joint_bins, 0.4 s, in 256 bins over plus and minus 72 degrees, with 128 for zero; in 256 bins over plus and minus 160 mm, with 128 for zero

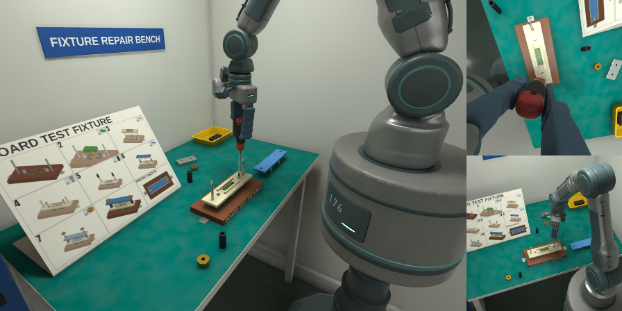R joints 44 21 127 1 31 126, 334 -293 204, 1 0 -100, 16 -99 1, 30. Torso joints 258. Base. Camera 589 408 483, -29 -86 -43, -95 32 0

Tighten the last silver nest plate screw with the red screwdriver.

129 128 129 129 127 150 60 128 128 128 128
